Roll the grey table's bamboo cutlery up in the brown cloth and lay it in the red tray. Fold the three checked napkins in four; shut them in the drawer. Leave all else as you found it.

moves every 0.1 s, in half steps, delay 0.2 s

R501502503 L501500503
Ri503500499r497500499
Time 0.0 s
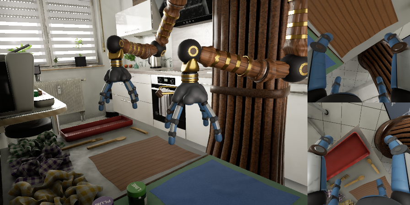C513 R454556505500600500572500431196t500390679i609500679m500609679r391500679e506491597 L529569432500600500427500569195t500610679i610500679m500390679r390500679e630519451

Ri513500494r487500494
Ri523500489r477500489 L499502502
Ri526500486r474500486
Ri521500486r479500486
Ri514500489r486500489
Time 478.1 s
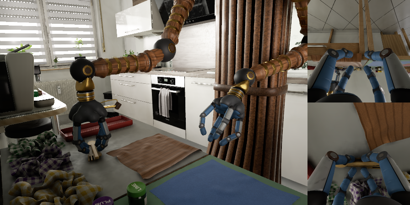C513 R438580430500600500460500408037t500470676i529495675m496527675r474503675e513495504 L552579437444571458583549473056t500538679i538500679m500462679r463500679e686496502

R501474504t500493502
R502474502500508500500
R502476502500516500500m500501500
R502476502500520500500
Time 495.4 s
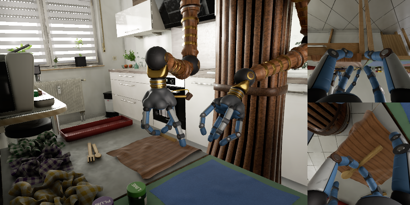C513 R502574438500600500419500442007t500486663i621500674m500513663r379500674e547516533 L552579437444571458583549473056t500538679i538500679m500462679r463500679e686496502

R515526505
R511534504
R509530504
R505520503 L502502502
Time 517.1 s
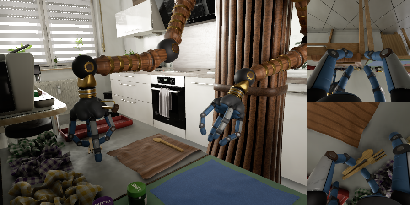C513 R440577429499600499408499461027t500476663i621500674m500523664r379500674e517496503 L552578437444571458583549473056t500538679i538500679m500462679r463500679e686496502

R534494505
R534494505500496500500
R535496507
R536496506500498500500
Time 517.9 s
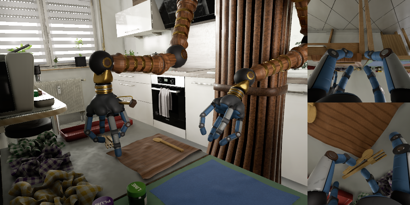C513 R455575431500600500410500456027t500476663i621500674m500523664r379500674e527503509 L552578438444571458583549473056t500538679i538500679m500462679r463500679e686496502

R536500506500496498500
R538500506500496498500
R538500506500496500500
R538502506500496500500
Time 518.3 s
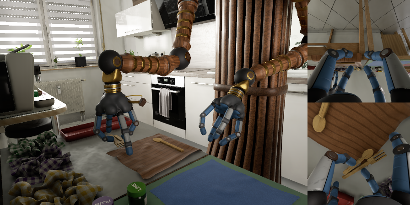C513 R463574431500600500411500454027t500476663i621500674m500523664r379500674e531506513 L552578437444571458583549473056t500538679i538500679m500462679r463500679e686496502

R538502506
R538500504500496500500
R538502504
R538502506500496498500
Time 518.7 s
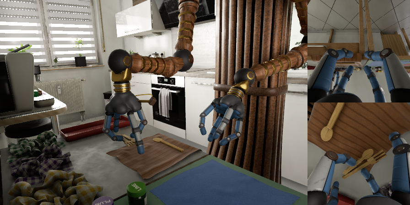C513 R471574432500600500413500451027t500476663i621500674m500523664r379500674e536509517 L552578437444571458583549473056t500538679i538500679m500462679r463500679e686496502

R538502506500496498500
R536500506500496500500
R536500504500496500500
R538502506500496500500
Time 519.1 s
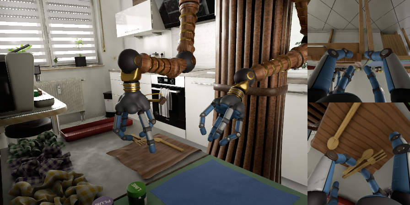C513 R479575433500600500414500449027t500476663i621500674m500523664r379500674e539511520 L552578437444571458583549473056t500538679i538500679m500462679r463500679e686496502

R535502507500496500500
R536500506500496498500
R536502506500496498500
R534502505498496500500
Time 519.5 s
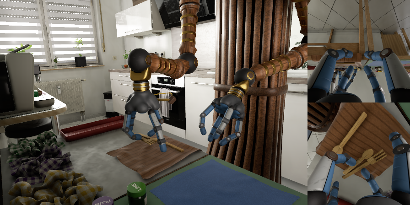C513 R487574433500600500416500446027t500476663i621500674m500523664r379500674e542513524 L552578437444571458583549473056t500538679i538500679m500462679r463500679e686496502

R531502507498496500500
R531502509500496500500
R529502508500496500500
R529502506500496500500
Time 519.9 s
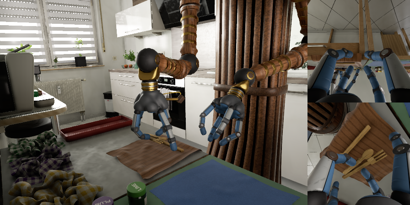C513 R495575434500600500418500443027t500476663i621500674m500523664r379500674e544514528 L552578437444571458583549473056t500538679i538500679m500462679r463500679e686496502

R527504508
R525510509500498498500
R521518508
R517522506
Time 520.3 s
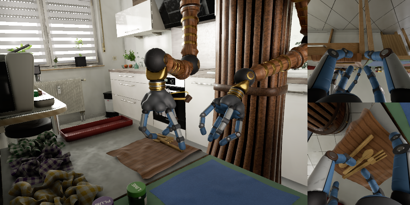C513 R501575435500600500419500441027t500476663i621500674m500523664r379500674e546516531 L552578437444571458583549473056t500538679i538500679m500462679r463500679e686496502

R513518507
R509514506
hold
hold
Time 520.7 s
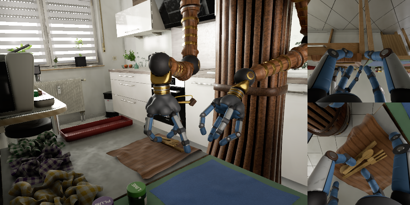C513 R505579436501600500420501441027t500476663i621500674m500523664r379500674e547516533 L552578437444571458583549473056t500538679i538500679m500462679r463500679e686496502

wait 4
R500500502
hold
hold
hold
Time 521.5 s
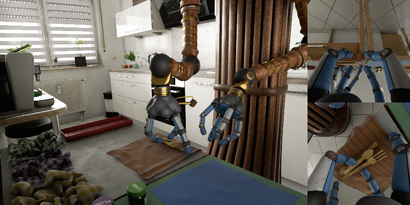C513 R505580436501600500420501441027t500476663i621500674m500523664r379500674e547516534 L552578437444571458583549473056t500538679i538500679m500462679r463500679e686496502

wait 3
Rt500503498m500495497
Rt500501499m500498499
Rt500499500m500501500
hold
Rt500498500m500503500
Rt500494500i510500494m500507500r490500494
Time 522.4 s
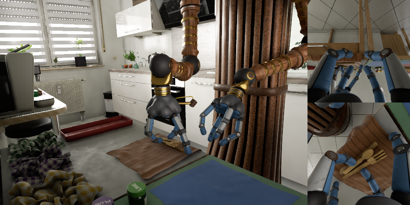C513 R505580436501600500420501441028t500475663i621500674m500523664r379500674e547516534 L552578437444571458583549473056t500538679i538500679m500462679r463500679e686496502

Ri516500490m500508500r484500490
Ri516500490r482500488
Ri513500491m500503500r486500490
Ri510500492r491500493
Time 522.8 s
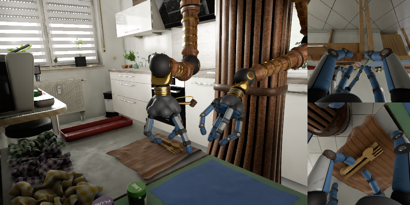C513 R505580436501600500420501441039t500470663i629500670m500529663r370500670e547516534 L552578437444571458583549473056t500538679i538500679m500462679r463500679e686496502

Rr494500495
Ri504500496
hold
hold
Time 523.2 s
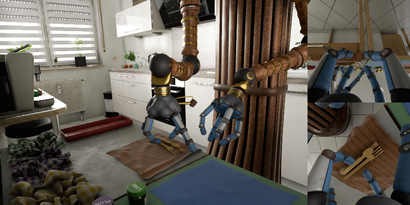C513 R505580436501600500420501441043t500469663i644500659m500531663r355500659e547516534 L552578437444571458583549473056t500538679i538500679m500462679r463500679e686496502

R499494504
R499488504i501500500
R501482504
R502476502
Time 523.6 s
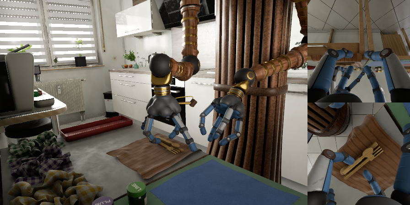C513 R505579436501600500420501441043t500469663i645500657m500531663r355500658e547516534 L552578437444571458583549473056t500538679i538500679m500462679r463500679e686496502

R502472502500498502500
R501472506500494502500
R498474510500488502500
R496474511497486503500
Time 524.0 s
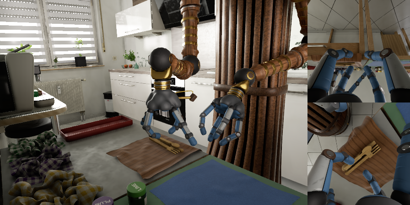C513 R505574436500600500420500440043t500469663i646500657m500531663r355500658e547516533 L552578437444571458583549473056t500538679i538500679m500462679r463500679e686496502

R495476515497484503500
R492476521499484504500
R489478524499484504500
R488480528497484503500
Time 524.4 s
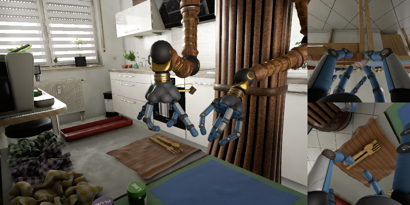C513 R504568438498600498427497432043t500469663i646500657m500531663r355500658e547517536 L552578437444571458583549473056t500538679i538500679m500462679r463500679e686496502

R485482532497484503500
R482482535499484504500
R482486535499486504500
R485490532499488504500
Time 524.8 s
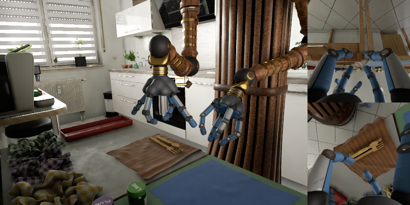C513 R501563444495600496436494423043t500469663i646500657m500531663r355500658e547518541 L552578437444571458583549473056t500538679i538500679m500462679r463500679e686496502

R488494526500492502500
R492496519500494502500
hold
hold
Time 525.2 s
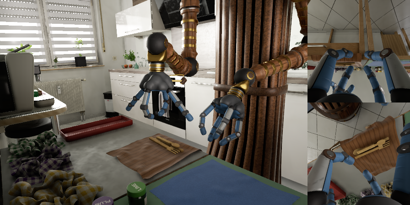C513 R497560451493600495444492417043t500469663i646500657m500531663r354500658e548519546 L552578438444571458583549473056t500538679i538500679m500462679r463500679e686496502

hold
hold
hold
R501502504
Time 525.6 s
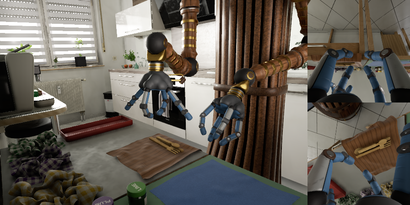C513 R497560451493600495445492417043t500469663i646500657m500531663r354500658e548519547 L552578437444571458583549473056t500538679i538500679m500462679r463500679e686496502

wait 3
Rt500497502i498500501m500503502r501500501
Rt500480512i490500508m500519512r509500507
Rt500456518i478500515m500548519r522500515
Rt500439513i470500517m500567513r531500518
Rt500445503i474500513m500552503r526500513
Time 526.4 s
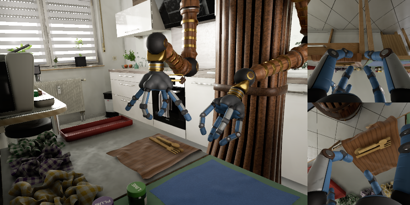C513 R497560451493600495445492417067t500456672i640500662m500543672r360500662e548519547 L552578437444571458583549473056t500538679i538500679m500462679r463500679e686496502

Rt500465497m500533496r516500507
Ri494500503
Rr502500501
hold
